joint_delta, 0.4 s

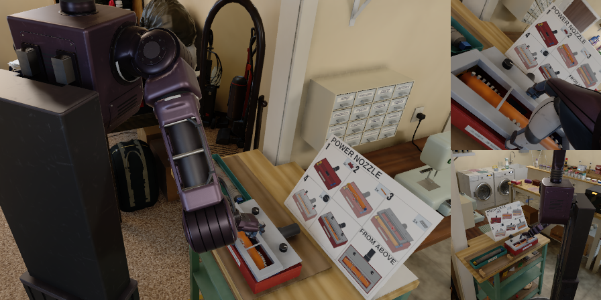R joints -39 33 -14 104 -36 -51 99, 212 -320 75, 9 -7 -99, 73 -67 11, 72, tips 12 -1 105, 20 83 105, 5 83 105, -9 36 47, -18 35 42. Torso joints 934. Base. Camera -481 -496 854, 78 29 -56, 37 -93 4

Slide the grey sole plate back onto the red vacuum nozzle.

R497495500498491502504485t504556486i498467499m499469495r500499500l500500500 B500500500
